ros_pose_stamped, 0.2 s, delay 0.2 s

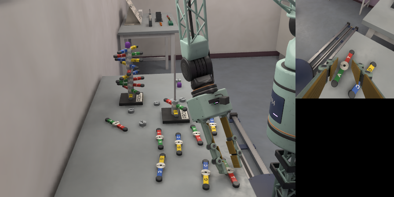R 427 346 38, -26 49 -83, 89 46 0, 50. Camera 679 1141 645, 1 -91 -41, -100 1 -4
pose: {position: {x: 0.4269, y: 0.3464, z: 0.0375}, orientation: {x: -0.498, y: -0.818, z: -0.147, w: 0.247}}
gripper: {position: 0.0499}

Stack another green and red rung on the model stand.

pose: {position: {x: 0.4272, y: 0.3460, z: 0.0310}, orientation: {x: -0.499, y: -0.818, z: -0.148, w: 0.244}}
